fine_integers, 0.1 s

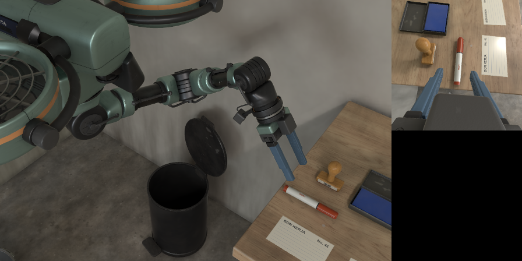R 535 182 967, 57 -4 -82, -7 -100 0, 50. Camera 696 -488 1720, -39 60 -70, 84 55 1
53497,18150,96668,29751,-968,9369,5000

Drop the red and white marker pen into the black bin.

53718,18176,96366,29741,-954,9391,4700
